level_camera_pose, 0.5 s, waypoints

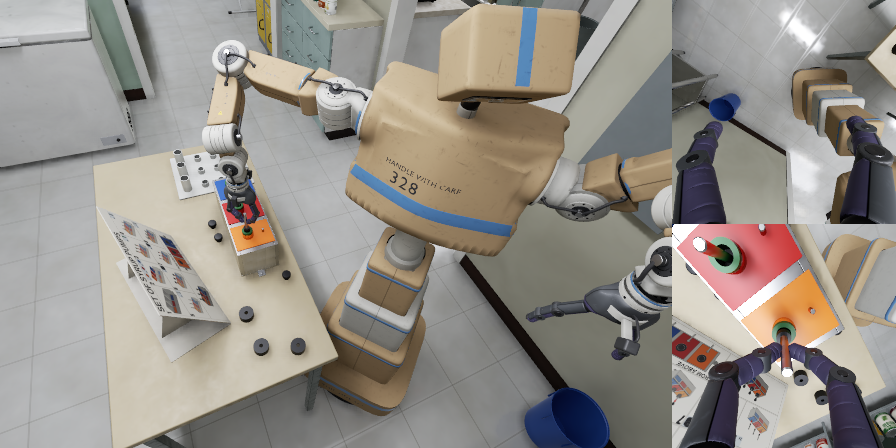R -195 879 704, 3 100 -1, 97 -4 -23, 3, tips 0 -9 145, 0 11 146. L 489 576 245, 0 100 0, -90 0 43, 126, tips 0 74 146, 0 -74 147. Base. Camera 1093, 8 78 63, 100 -10 0
R451720426503600499597496477003t500500500i500500500 L622644311500600500410500543126t500500500i500500500 B500500500

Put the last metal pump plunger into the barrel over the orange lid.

R451722426504600498597496477000t500524485i500463475
